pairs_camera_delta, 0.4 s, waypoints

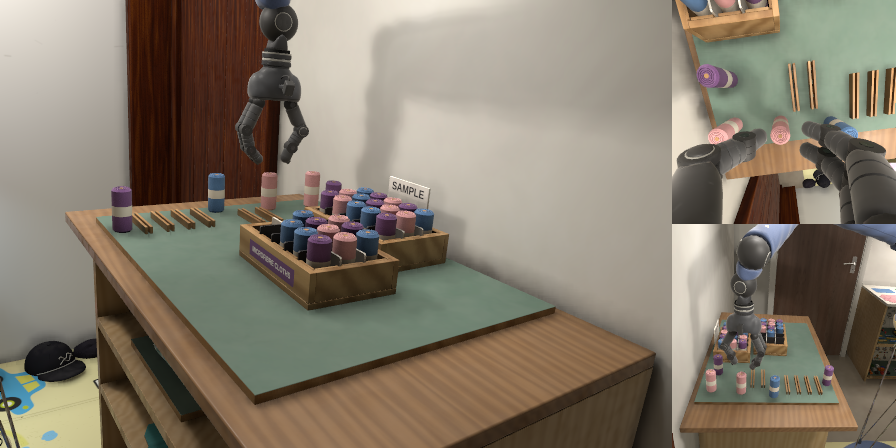R -138 -150 1201, -9 96 27, -91 3 -41, 44, tips 0 -34 176, 15 32 178, -15 32 178. Base. Camera 339, 8 -96 -28

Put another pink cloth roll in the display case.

position x=-9 y=+11 z=+29 rotation rx=+0.1 ry=+0.2 rz=-0.6 thumb thumb_x=+0 thumb_y=+0 thumb_z=+0 index index_x=+0 index_y=+1 index_z=+0 middle middle_x=+0 middle_y=+0 middle_z=+0 | base forward=+0 left=+0 turn_left=+0.0
